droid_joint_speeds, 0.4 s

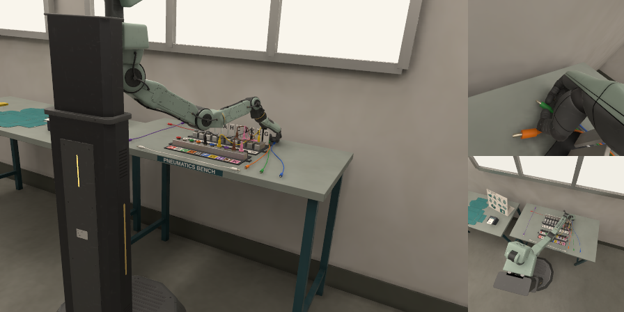R joints 25 56 46 -15 -66 46, 832 -377 857, 22 10 -97, 43 -90 0, 5, tips 22 39 128, 24 74 131, 8 52 90, -13 49 80. Torso joints 518. Base. Camera -1082 -836 1400, 90 31 -31, 34 -94 7

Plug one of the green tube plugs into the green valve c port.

[0.00, 0.00, 0.00, 0.00, 0.00, 0.00, 1.00, 0.000, 0.000, 0.000, 0.000, -0.011, -0.002, 0.000, 0.000, 0.000, 0.000, 0.000, 0.000, 0.000, 0.000, 0.000, 0.000]
